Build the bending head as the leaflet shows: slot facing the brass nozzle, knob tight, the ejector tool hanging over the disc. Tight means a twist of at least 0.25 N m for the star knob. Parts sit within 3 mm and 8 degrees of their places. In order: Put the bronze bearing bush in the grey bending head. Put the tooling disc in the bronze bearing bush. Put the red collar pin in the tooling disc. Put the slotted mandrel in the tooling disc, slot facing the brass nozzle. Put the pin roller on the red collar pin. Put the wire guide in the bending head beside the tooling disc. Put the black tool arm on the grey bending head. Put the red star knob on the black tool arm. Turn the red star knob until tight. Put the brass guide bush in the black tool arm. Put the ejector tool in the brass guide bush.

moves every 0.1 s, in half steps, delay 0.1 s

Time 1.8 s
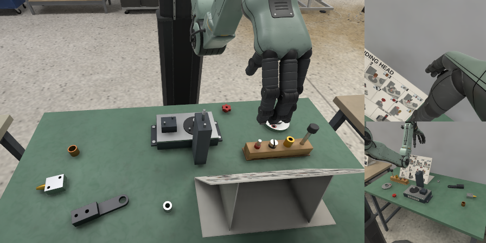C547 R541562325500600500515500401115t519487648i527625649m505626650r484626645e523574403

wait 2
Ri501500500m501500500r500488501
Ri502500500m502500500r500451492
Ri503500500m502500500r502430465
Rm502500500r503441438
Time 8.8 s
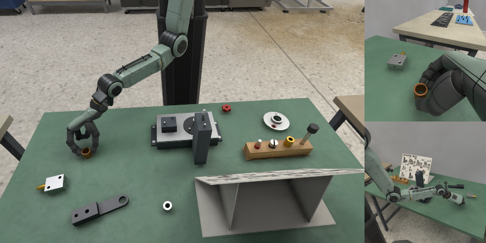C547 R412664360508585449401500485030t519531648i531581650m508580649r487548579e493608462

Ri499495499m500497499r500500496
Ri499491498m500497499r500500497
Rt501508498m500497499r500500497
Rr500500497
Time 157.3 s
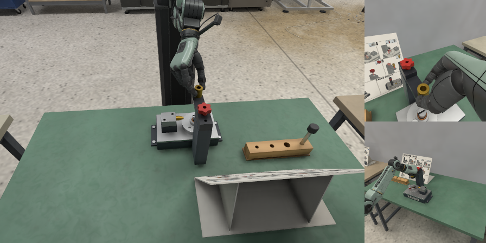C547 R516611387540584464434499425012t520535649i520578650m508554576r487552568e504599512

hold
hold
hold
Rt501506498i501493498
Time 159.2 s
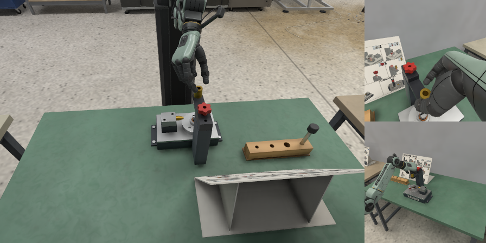C547 R518604386540585466436499423023t519527649i519586650m508552588r487548579e504598507

R557492485509468514500
R563496487509468514500
R563496487509468514500t500499500
R565496487507466516500
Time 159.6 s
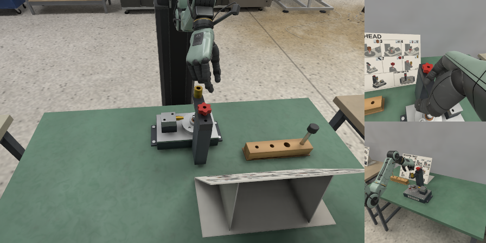C547 R530603384536591481455499411023t519527649i519586650m508552589r487548580e507596497

R565498487505466516500
R565500487505468516500
R565498487503468516500i500501500
R565498487503468516500
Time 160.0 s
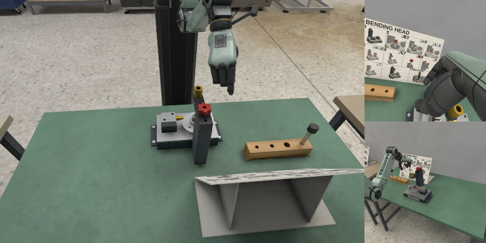C547 R544602382527596494479499402024t519526649i519586650m508552589r487548580e512593487

R565498487501468516500
R565498487499468518500
R567498489499466518500
R566498491497466516500
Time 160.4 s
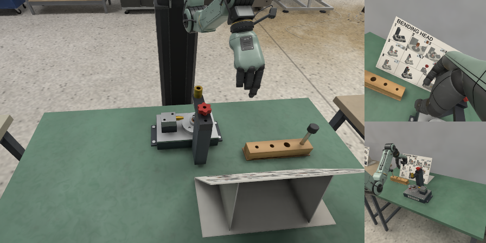C547 R558602379514599500504500400025t519526649i519587650m508552589r487548580e518589479

R564500491495468516500
R565500489495468516500
R564502491495468516500t501499500
R562504491493468516500
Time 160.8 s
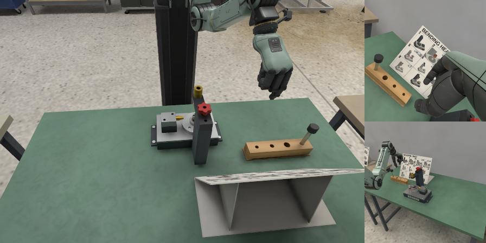C547 R572602377500600500530500405025t519526649i520587650m508552589r487548580e526584473

R560508491491468516500t500499500
R560510493491468514500
R558514495489468514500
R556516495489468514500
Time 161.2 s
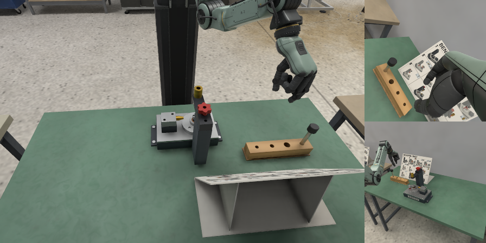C547 R585604375488599493552500415026t519525649i520587650m508552589r487548580e532580470

R554520494489466512500
R552522494487466511500
R552524494485468511500t500499500i500501500
R550528496486468509500
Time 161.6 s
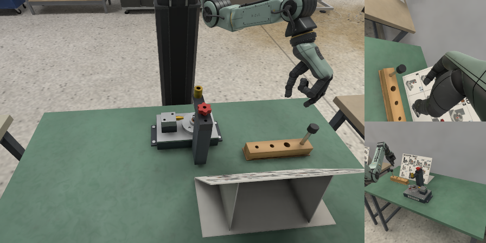C547 R597608373481596481572501431026t519525649i519587650m508552589r487548580e538578469

R548532496486468507500
R546536496484468507500
R544538496482466507500
R542540496482466507500
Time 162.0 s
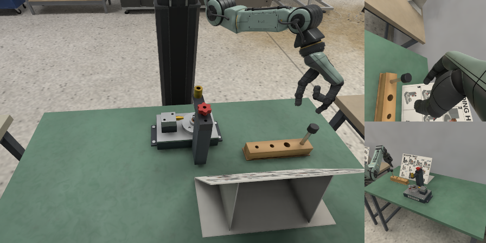C547 R608615371480592466587501451027t519524649i520588650m508552589r487548580e541577470

R538540496484468505500
R534540498486472503500
R526534499488478501500
R516524499492486500500
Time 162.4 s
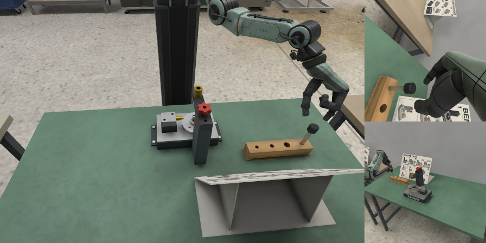C547 R618624370485586451596501473027t519524649i520588650m508552589r487548580e543576470

R506512500496492498500
R502504500498496498500
hold
hold
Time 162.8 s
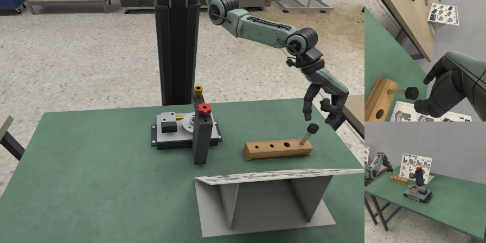C547 R620627369489584446598500480027t519524649i520588650m508552589r487548580e543576470

R498506500500494500500
R496512500500486500500
R494518502500480500500
R494522500500478500500
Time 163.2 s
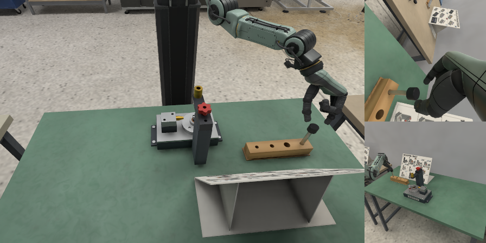C547 R620628369492583446599500485027t519524649i520588650m508552589r487548580e542576469

R494524496500484500500
R496522492500490500500
R498522490
R501518488
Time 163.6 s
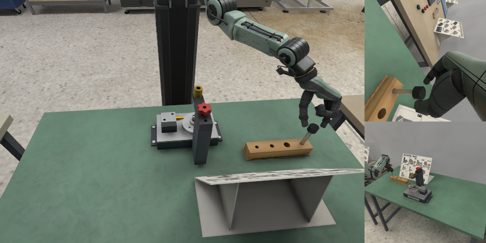C547 R619633369498583445600500498027t519524649i520588650m508552589r487548580e541575467

R500510492
hold
hold
Rt500502500i500497500
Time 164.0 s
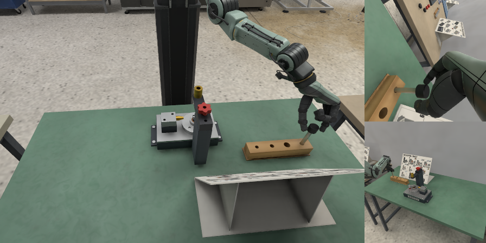C547 R619636367499583445600500498027t519524649i520588650m508552589r487548580e541573465

Rt500505500i500493500
Rt500509500i501490500
Rt500511500
Rt500510500i501493500
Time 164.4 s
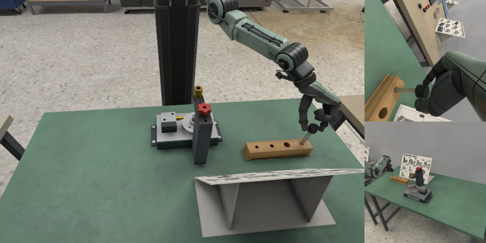C547 R619636367499583445600500498019t519529649i520582651m508552589r487548580e541573465

Rt500500499i500496499
Rt501503498i501490497m500500498r500500498
Rt501508497i502486496m500499496r500500496
Rt501513497
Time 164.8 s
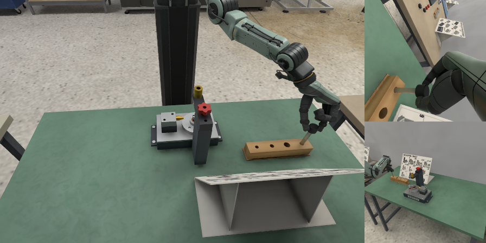C547 R619636367499583445600500498015t519531649i520578650m508552589r487548579e541573465

Rm500500496r500500496
Ri502489497m500500496r500500497
Rm500500496r500500497
Rm500500496r500501497
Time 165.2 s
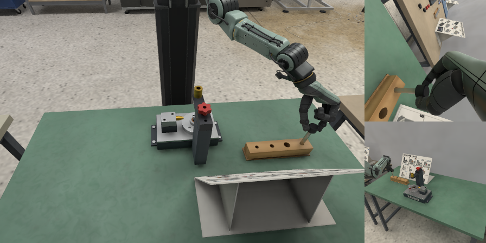C547 R619636367499583445600500498014t520532648i521577650m508552584r487548574e541573465

R500498500
R500482500m500500496r500501497
R500464500
R500448500m500501497r500501497
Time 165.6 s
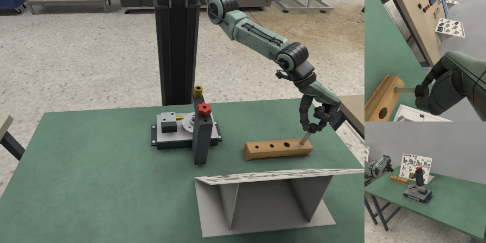C547 R619635367499583445600500498014t520532648i521577650m509552579r487549571e541574465

R496440502
R486440503
R470444507500502500500m500501499r500502499
R450446510500508500500
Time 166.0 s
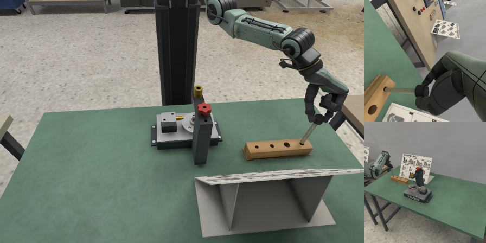C547 R618623367499583445600500498014t520532648i521577650m509553576r487550568e540575466

R431446513500512502500
R419446514500514502500
R413444516502514500500
R409446516502514500500
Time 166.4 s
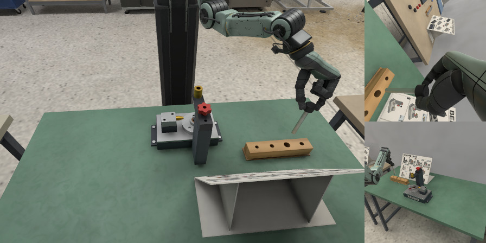C547 R604611370495583445600500491015t520532648i521577650m508554576r487552567e533581472

R409450516500514502500
R407452516500516502500
R407450518502516502500
R409448518502514502500
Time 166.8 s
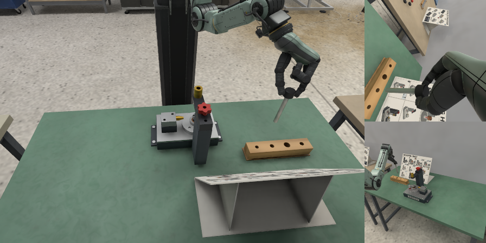C547 R584600374489583445598500480015t520532648i521577650m508554576r487552567e525586476

R409450518502514502500
R407450516500516502500
R407450516500516502500
R407450516502514502500
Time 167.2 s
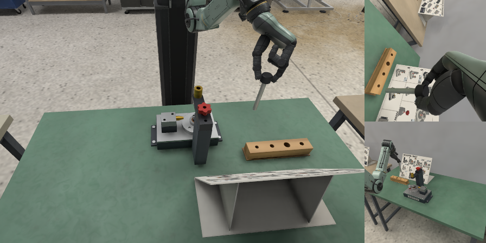C547 R564589378484583447595500470015t520532648i521577650m508554576r487552567e519589479

R407448516502514502500
R407448516502516502500
R409450516502516502500
R409452518500514502500
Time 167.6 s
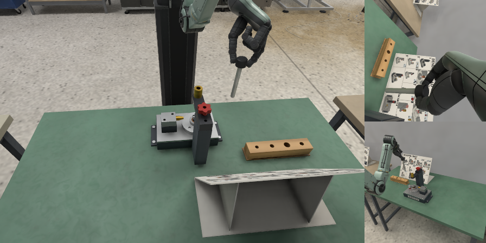C547 R543578381478583449592500460015t520532648i521577650m508554576r487552567e513589477

R409456516500514502500
R419466514502514502500
R433480511502512502500
R456498508502508502500
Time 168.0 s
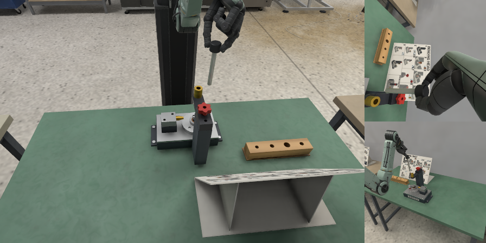C547 R524569385473583452587500451015t520532648i521577650m508554576r487552567e507588474

R476512505
R490510502
hold
hold
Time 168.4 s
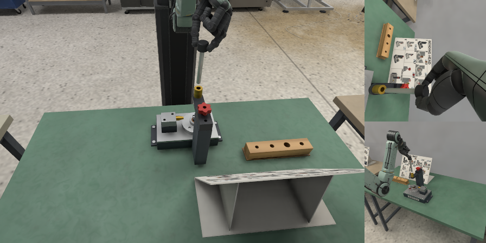C547 R517570386471583453586501448015t520532648i521577650m508554576r487552567e504589476

hold
R500500500500500498500
R500502502500500496500
R498506502t502513497
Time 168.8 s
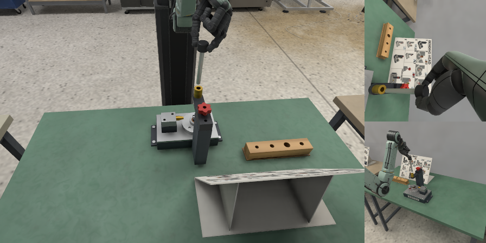C547 R517570386471584453586501448015t520532648i521577650m508554576r487552567e504589476

R498508500
R500508500
R500510502
R500510502
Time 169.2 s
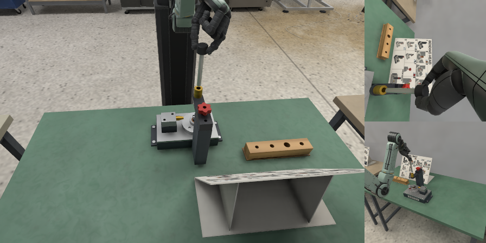C547 R517572386472584454586500448015t521532648i521577650m508554576r487552567e504589477

R500508500
R500506500
R500504502
R502502502
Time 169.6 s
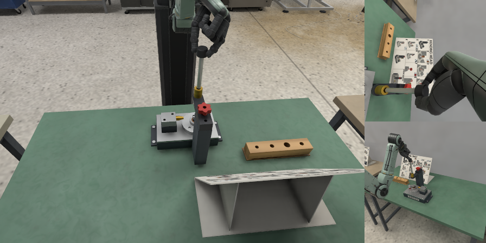C547 R517575386472584454586500448015t521532648i521577650m508554576r487552567e504590479

R502502500
R500502500
R500502502
R500504502
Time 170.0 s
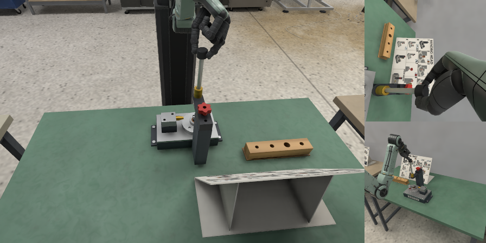C547 R517576386472584454586500448015t521532648i521577650m508554576r487552567e504590480

R500508500
R500510500
R500510502
hold
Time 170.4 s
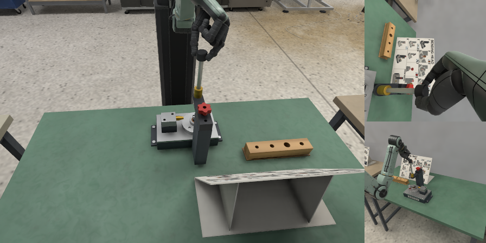C547 R517578386472584454586500448015t521532648i521577650m508554576r487552567e504591481

hold
hold
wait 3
R500516500
R500534500
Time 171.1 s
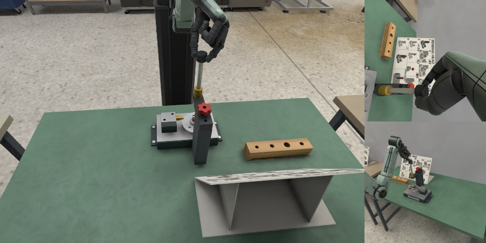C547 R517578386472584454586500448015t521532648i521577650m508554576r487552567e504591482

R500546502
R500550502
R500552502498500500500
R500554502
